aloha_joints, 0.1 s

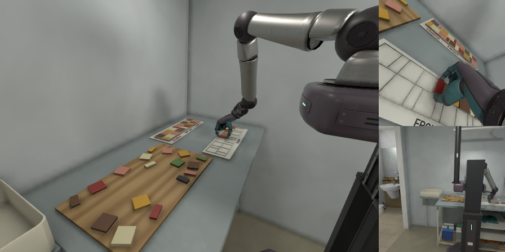R joints 30 79 -27 88 -63 -49 41, 457 -327 831, 0 0 -100, 100 1 0, 27, tips 16 18 125, 15 74 125, 7 45 63, -10 43 56, -22 41 51. Torso joints 861. Base. Camera 211 548 1212, 44 -83 -35, -88 -48 2
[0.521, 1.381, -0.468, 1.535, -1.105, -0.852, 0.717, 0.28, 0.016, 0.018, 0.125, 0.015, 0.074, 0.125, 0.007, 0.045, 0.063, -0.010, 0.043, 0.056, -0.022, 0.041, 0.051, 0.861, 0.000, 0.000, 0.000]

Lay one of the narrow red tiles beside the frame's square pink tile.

[0.523, 1.383, -0.467, 1.533, -1.102, -0.852, 0.715, 0.12, 0.016, 0.027, 0.123, 0.016, 0.065, 0.124, 0.007, 0.045, 0.063, -0.010, 0.044, 0.056, -0.021, 0.041, 0.051, 0.861, 0.000, 0.000, 0.000]
